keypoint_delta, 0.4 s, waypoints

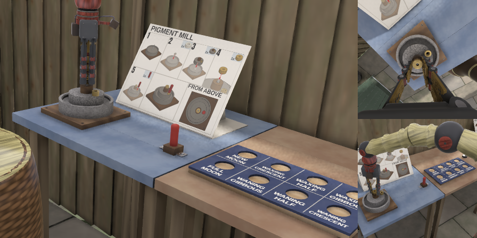R -252 418 1537, 0 100 1, 27 0 -96, 28. Base. Camera 545, 3 33 94, 100 -8 0

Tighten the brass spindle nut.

R501500499524500470474500530 B500500500
